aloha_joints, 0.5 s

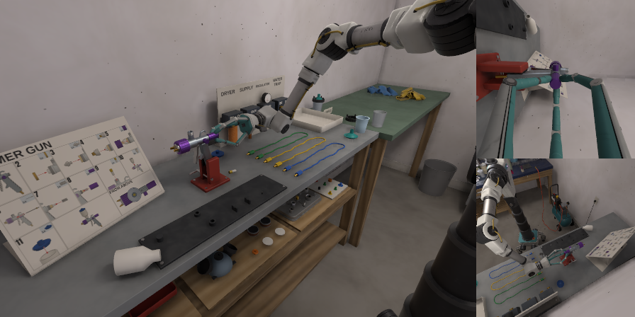R joints 42 86 -105 79 60 69 46, 502 -594 185, 90 43 0, 20 -42 89, 19, tips 0 -16 198, 14 7 199, -12 9 199. Torso joints 503. Base. Camera 671 247 530, -26 -85 -46, -95 30 -2
[0.733, 1.494, -1.838, 1.379, 1.054, 1.207, 0.803, 0.11, 0.000, -0.016, 0.198, 0.014, 0.007, 0.199, -0.012, 0.009, 0.199, 0.503, 0.000, 0.000, 0.000]

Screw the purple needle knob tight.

[0.794, 1.493, -1.906, 1.380, 1.063, 1.215, 1.984, 0.02, 0.000, -0.001, 0.192, -0.011, -0.006, 0.188, 0.011, -0.007, 0.188, 0.502, 0.000, 0.000, 0.000]
